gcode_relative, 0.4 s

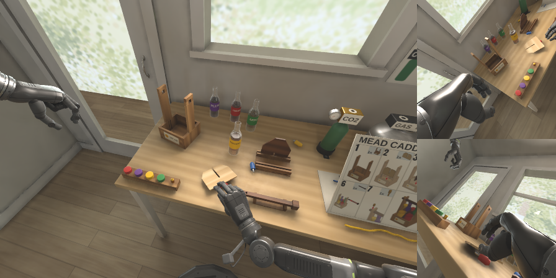R 373 -72 60, 79 34 -50, 46 20 87, 20, tips 15 29 124, 23 64 125, 6 65 125, -10 40 66, -21 39 60. L 507 381 314, 1 2 -100, -69 72 1, 28, tips 15 -25 124, 24 -68 125, 6 -68 125, -10 -40 66, -22 -39 59. Base. Head -5 46. Camera 71 -6 655, 69 -6 -72, -9 -100 0

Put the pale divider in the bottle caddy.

T1 G91 G1 X2.0 Y1.0 Z-17.1
T2 G91 G1 X0.0 Y0.0 Z0.0 A0.0 B0.0 C0.0 S27.4
